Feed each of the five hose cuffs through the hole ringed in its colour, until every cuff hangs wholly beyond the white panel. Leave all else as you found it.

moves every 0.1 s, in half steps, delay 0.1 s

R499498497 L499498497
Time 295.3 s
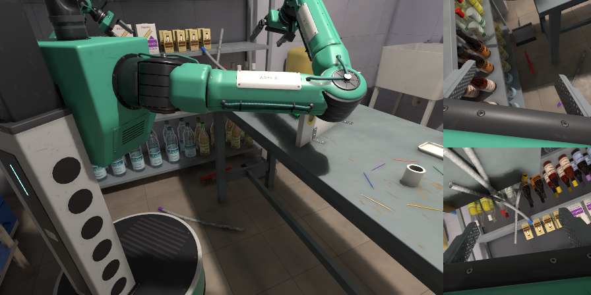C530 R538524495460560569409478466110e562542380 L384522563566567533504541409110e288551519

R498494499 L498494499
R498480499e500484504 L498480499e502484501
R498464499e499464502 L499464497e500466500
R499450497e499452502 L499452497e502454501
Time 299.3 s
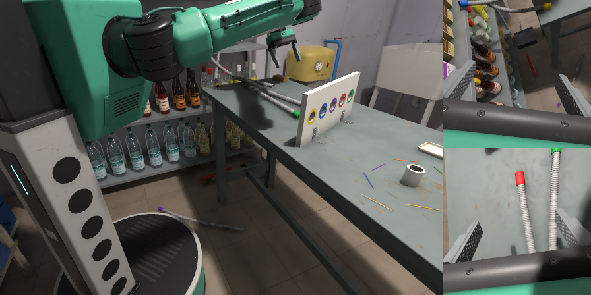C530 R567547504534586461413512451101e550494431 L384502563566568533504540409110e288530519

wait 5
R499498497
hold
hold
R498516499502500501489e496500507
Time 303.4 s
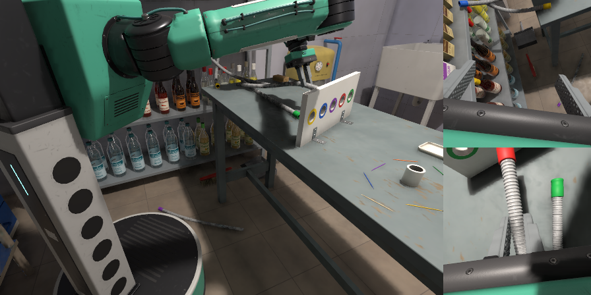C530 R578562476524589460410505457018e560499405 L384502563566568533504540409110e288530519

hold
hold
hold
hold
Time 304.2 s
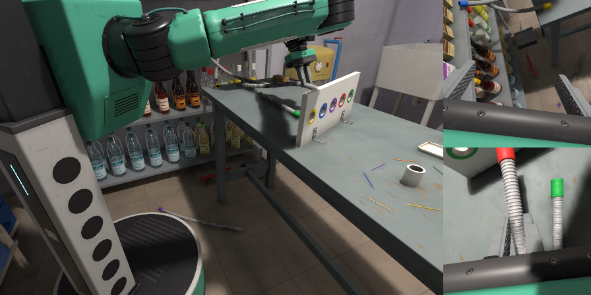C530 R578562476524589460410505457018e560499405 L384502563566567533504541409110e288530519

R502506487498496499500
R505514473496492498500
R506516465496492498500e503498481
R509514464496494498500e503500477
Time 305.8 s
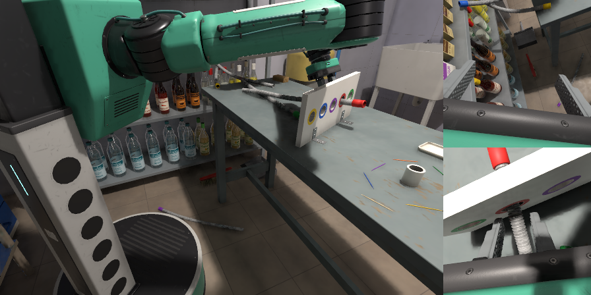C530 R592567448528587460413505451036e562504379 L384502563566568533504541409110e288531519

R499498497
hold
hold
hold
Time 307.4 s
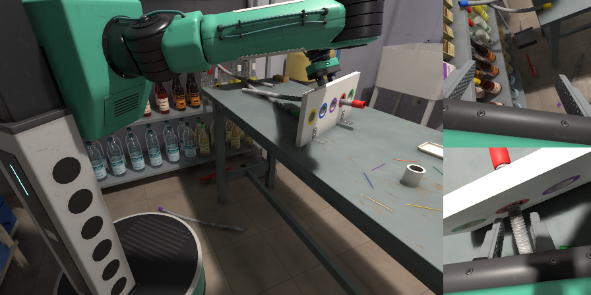C530 R592567448528587460413505451036e562504379 L384502563566568533504541409110e288531519

R474454534506498501500e499478524
R460456554512498504500
R447476574519496507500
R438502587524494510500
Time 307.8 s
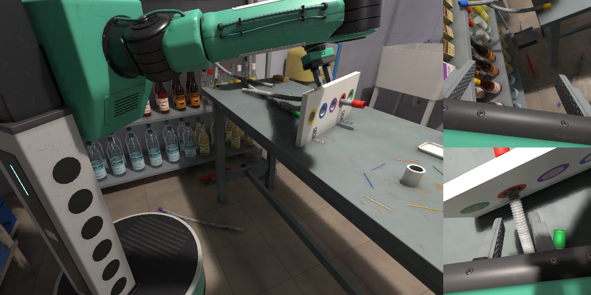C530 R587559455527589464413506451036e562501383 L384502563566568533504541409110e288530519

R433514592526494511500
R433514594526494511500e498496548
R433512594528492512500e496494552
R433512594528492512503
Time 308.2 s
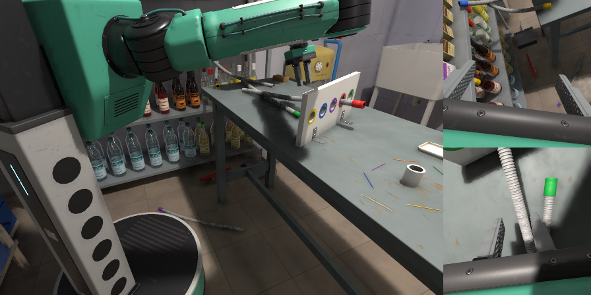C530 R575560472522595479415508449036e562500392 L384502563566568533504541409110e288530519

R431512593528494512500
R433514594528494512500
R433512594528492512500
R433512594528492512500e492506552
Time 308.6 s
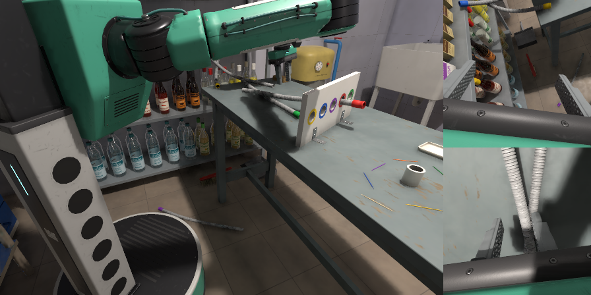C530 R558563495514599501417512446039e561500402 L384502563566567533504541409110e288531519

R433512594528494512500
R433512592528494512500
R432514591528492512500
R433518592528492512500
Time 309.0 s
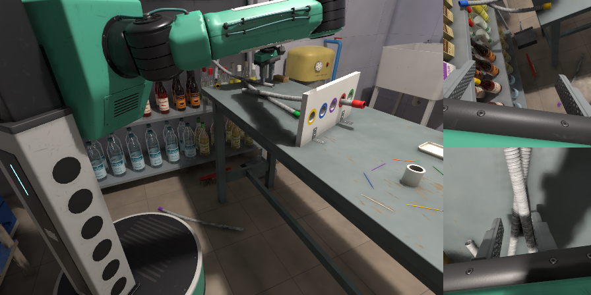C530 R545565513506598518418515445039e559502413 L384502563566568533504540409110e288530519

R437534585522494509500e483526561
R443550572517496506500e480528562
R454556555512498504500e481528551
R469558540508498502500
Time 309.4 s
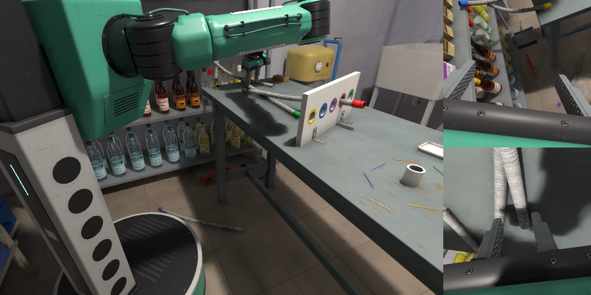C530 R530573534497593535420518443039e555507425 L384502563566568533504540409110e288530519

R484550528
R495538515
R499520506
hold
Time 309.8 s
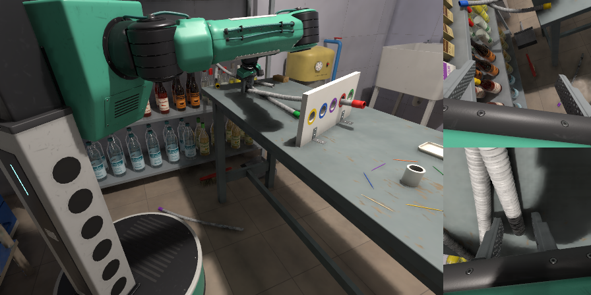C530 R525583541495592538420519443039e552513432 L384502563566567533504540409110e288531519

hold
R501500498500500500461
hold
L501498498
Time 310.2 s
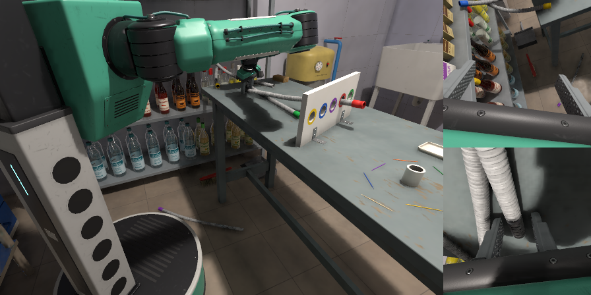C530 R525585541495592538420519443029e552513432 L384502563566567533504541409110e288531519

hold
hold
hold
hold
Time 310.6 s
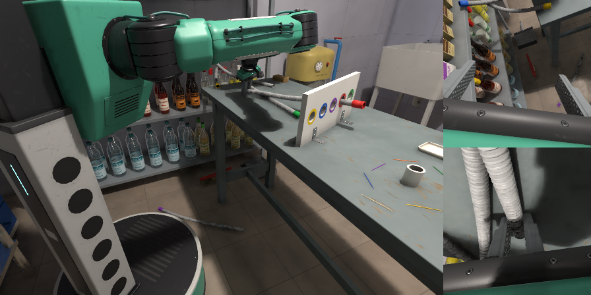C530 R525585541495592538420519443018e552513432 L384502563566567533504540409110e288531519

hold
R502498496
hold
hold
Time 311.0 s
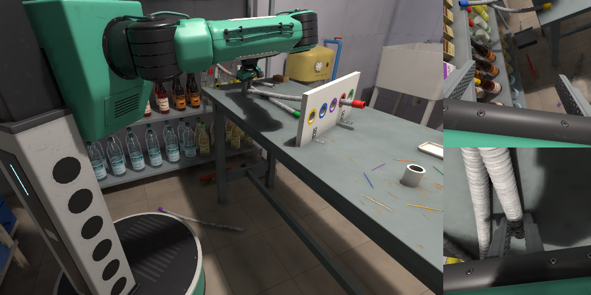C530 R525585541495592538420519443018e552513432 L384502563566567533504540409110e288531519

hold
hold
hold
hold
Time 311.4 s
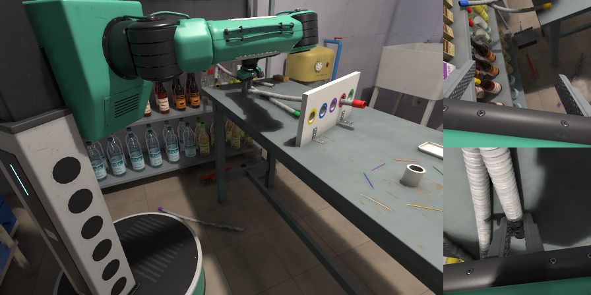C530 R526585541495592538420519443018e552513432 L384502563566567533504540409110e288531519

hold
hold
hold
R504484500502502501500
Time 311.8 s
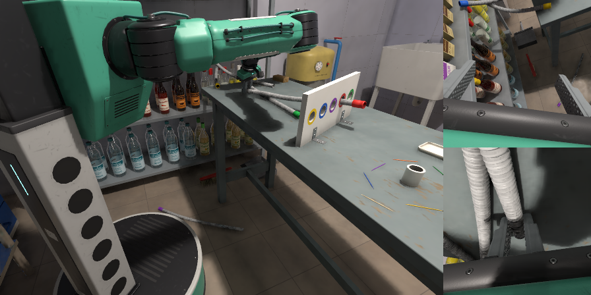C530 R526585541495592538420519443018e552513432 L384502563566567533504540409110e288531519

R512470504502504501500
R528456512500510500500
R547452522500514500500
R567468532500518500500
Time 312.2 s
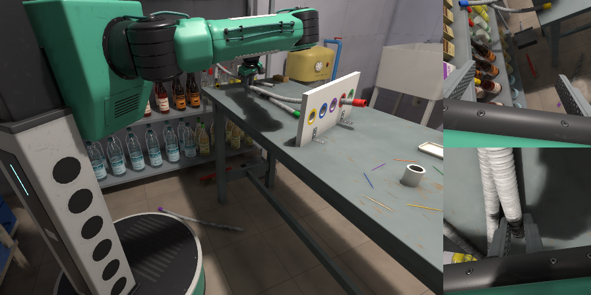C530 R529579543497592539418519447018e552511432 L384502563566567533504541409110e288531519

R579492538500520500500
R571516533501518498500
R554532525501514498500
R533538514501508498500
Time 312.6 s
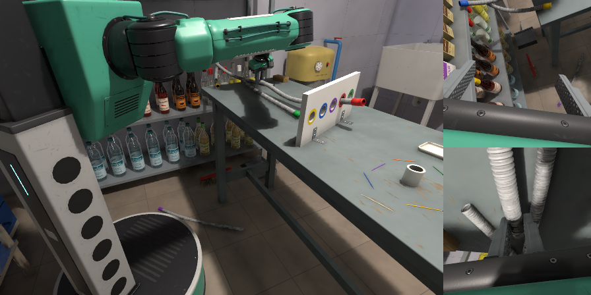C530 R542576550501592539412519457018e550512437 L384502563566567533504540409110e288531519

R518532505501504498518
R507518499
R501504498500500500500
hold
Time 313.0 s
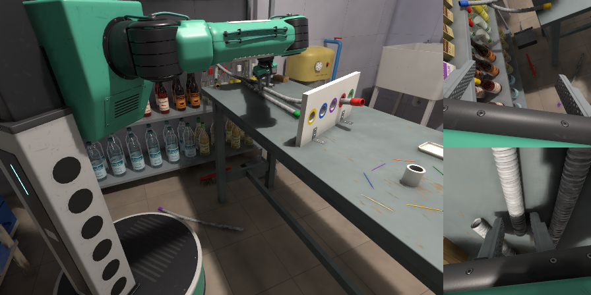C530 R548584553503592539410519462036e548516439 L384502563566567533504540409110e288531519

hold
hold
hold
hold
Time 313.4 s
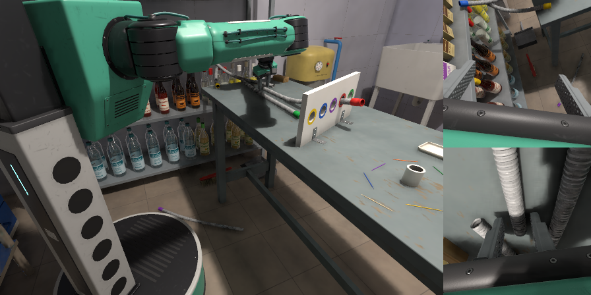C530 R548584553503592539410519461036e548516439 L384502563566567533504540409110e288531519

R498484495e498488504
R499466488
R500448473498502499500
R502446456492502498500
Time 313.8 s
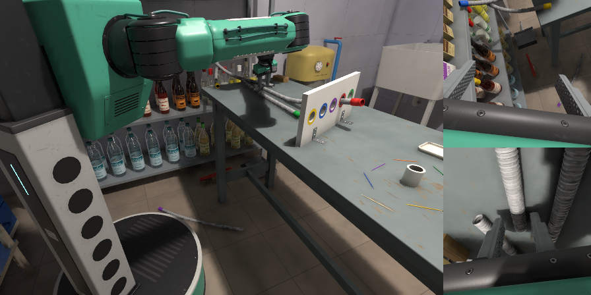C530 R548580552503592539410519462036e549513438 L384502563566567533504540409110e288530519

R507452434482504495500
R509470415472508493503
R509478406468510493500
R511480403466510492500
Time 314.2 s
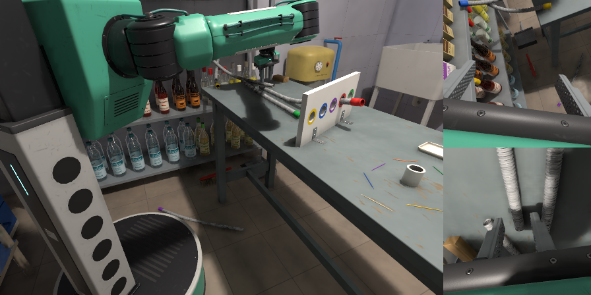C530 R549571539508596527409518462038e552506431 L384502563566567533504540409110e288530519

R512480401466510492500
R510480400466510492500e505470478
R509480402466510492500
R509478402466510492500
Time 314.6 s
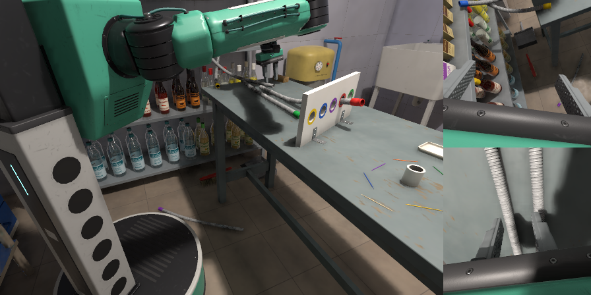C530 R552567518515599503408515465039e554500424 L384502563566567533504540409110e288530519

R509478402466508492500
R509478402466508492503
R509478406466510492500
R508478414471510492500
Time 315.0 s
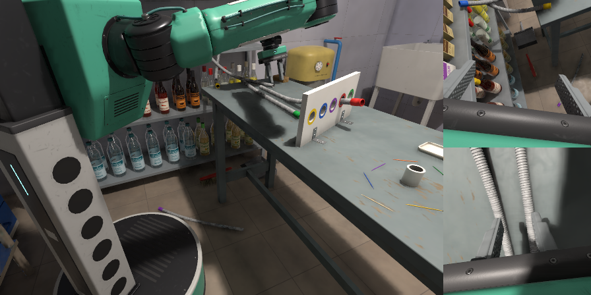C530 R554563500520596482407514467039e556496418 L384502563566567533504540409110e288530519

R507482434477506493500
R505488455484504496500e499490493
R501494476
R500498491496502500500
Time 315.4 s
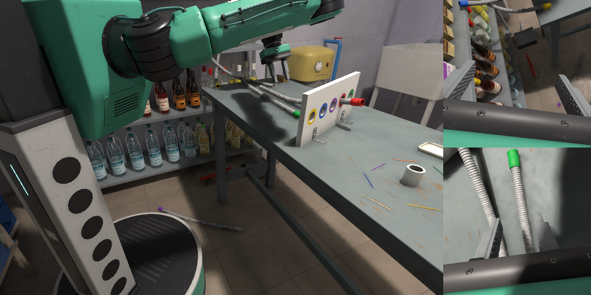C530 R555559485524590463406513470042e557493414 L384502563566567533504541409110e288531519

hold
hold
R500516500
R500536500500498500500
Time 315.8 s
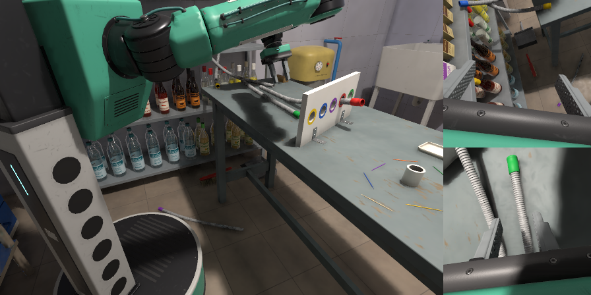C530 R556559483524589460405512471042e557493414 L384502563566567533504540409110e288531519

R502564501
R503582499500498500500
R508580488501498498500
R514568478
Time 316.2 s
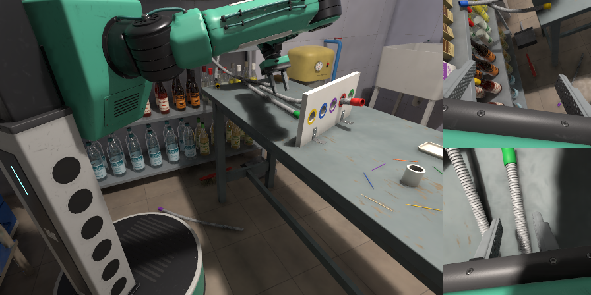C530 R556572484524588460406512469042e557499416 L384502563566567533504540409110e288531519

R513550475
R510536480e504512493
R505518489e500500500
Re499498502
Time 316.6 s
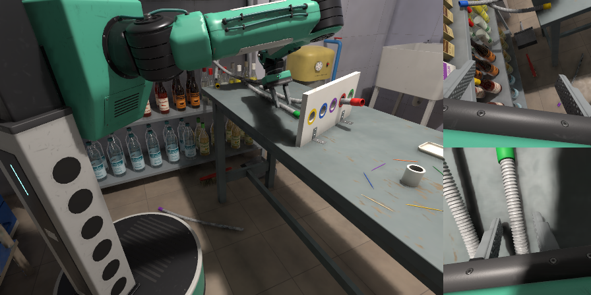C530 R559584479525588460406513469042e558503414 L384502563566567533504541409110e288531519

hold
R499498497500500500460
R499500497500500500460
R500500500500500500464
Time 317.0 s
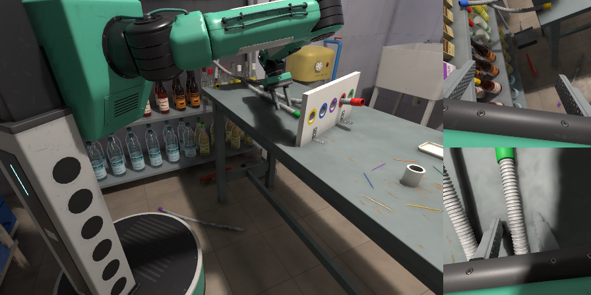C530 R559585479525588460406513469042e558503414 L384502563566567533504540409110e288531519

R500498500
hold
hold
hold
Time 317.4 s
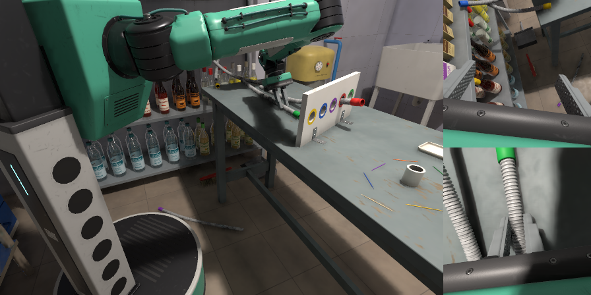C530 R559585479525588460406513469018e558503414 L384502563566567533504540409110e288531519

R499482497
R499460497500498500500
R499432497499496502500
R503412499
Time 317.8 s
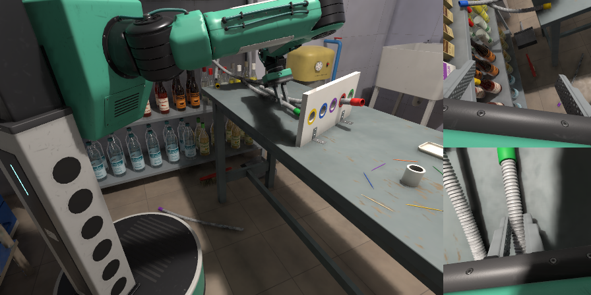C530 R559581479525588461406513468018e558502413 L384502563566568533504540409110e288531519

R514402503499496502500
R529406508499494502500
R562438515497490501500
R589472523497486501500e493490519
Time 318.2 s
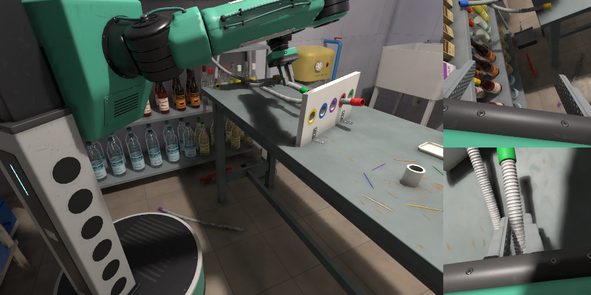C530 R562562480525589461407511465018e558495410 L384502563566567533504541409110e288531519

R599492525496484503500
R593496525499486502500
R571500518500490500500
R550500512500492500500
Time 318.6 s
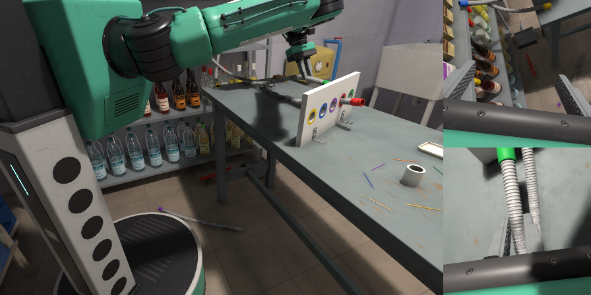C530 R584558486527588462411508455018e557495414 L384502563566568533504540409110e288531519

R524498505
R506498501
R501498498501500498500
hold
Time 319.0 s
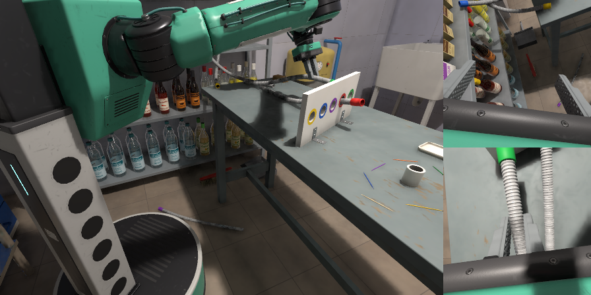C530 R588558488528588463412508452018e556495417 L384502563566567533504541409110e288530519

hold
hold
hold
hold
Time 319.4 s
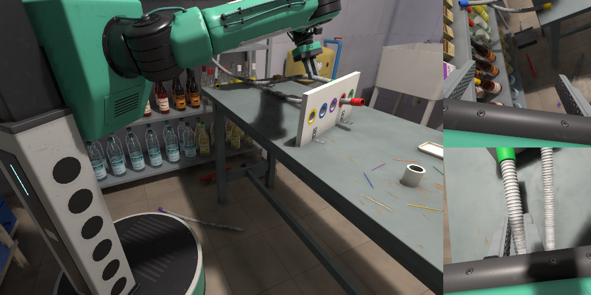C530 R588558488528588463412508453018e556495417 L384502563566568533504540409110e288530519

hold
hold
hold
hold
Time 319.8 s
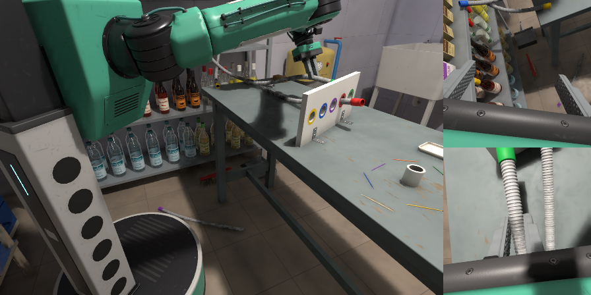C530 R588558488528588463412508453018e556495417 L384502563566568533504540409110e288531519

hold
hold
hold
hold
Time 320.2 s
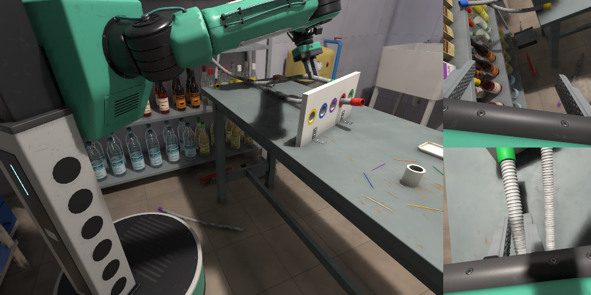C530 R588558488528588463412508453018e556495417 L384502563566567533504540409110e288531519

hold
hold
hold
hold
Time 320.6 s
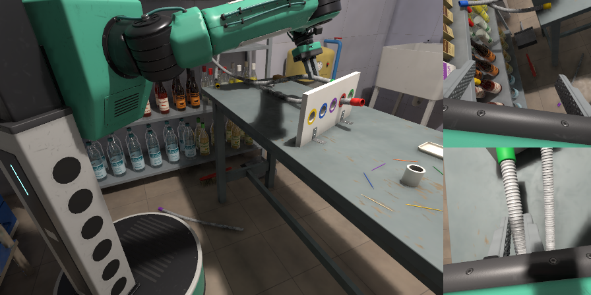C530 R588558488528588463412508453018e556495417 L384502563566567533504540409110e288531519

hold
hold
hold
hold
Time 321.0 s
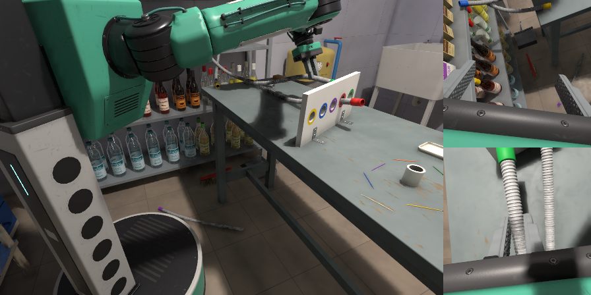C530 R588558488528588463412508453018e556495417 L384502563566567533504540409110e288531519

hold
hold
hold
hold
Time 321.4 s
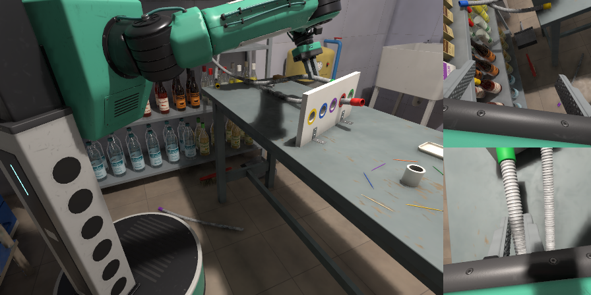C530 R588558488528588463412508453018e556495417 L384502563566567533504540409110e288531519

hold
hold
hold
hold
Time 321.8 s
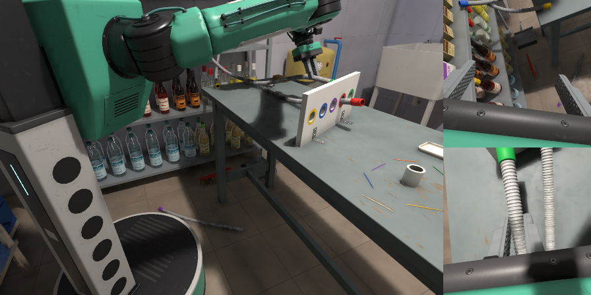C530 R588558488528588463412508453018e556495417 L384502563566567533504540409110e288531519

hold
hold
hold
hold
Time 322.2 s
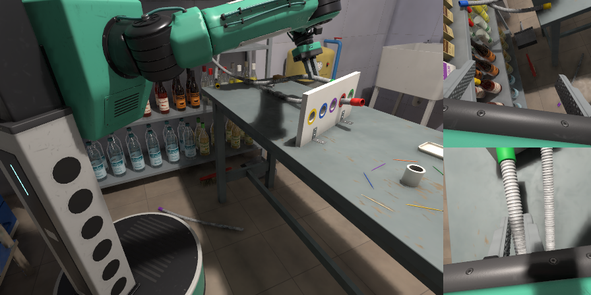C530 R588558488528588463412508453018e556495417 L384502563566567533504540409110e288531519

hold
hold
R503508490
R509520482498500499500
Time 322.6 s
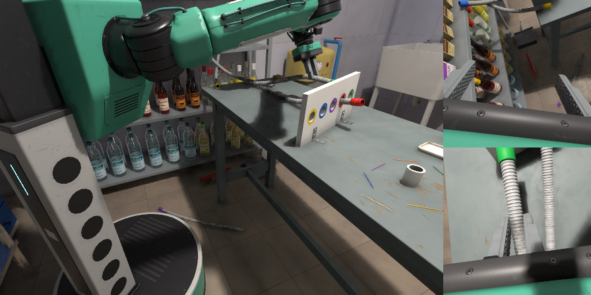C530 R588558488528588463412508453018e556495417 L384502563566567533504540409110e288531519

R514526476498502499500
R514526476498502499500
R514524473498502499500
R514520471
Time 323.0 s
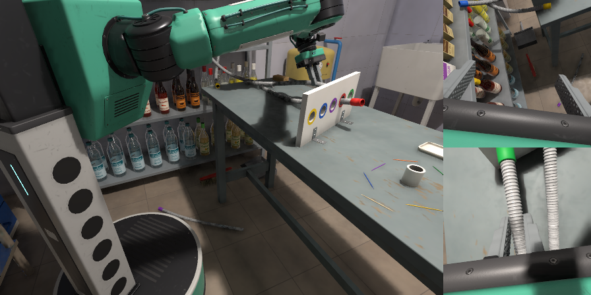C530 R592564483528588461412508453018e557498414 L384502563566568533504540409110e288531519

R515512470498500499500
R516502468
R520498456
R525498446
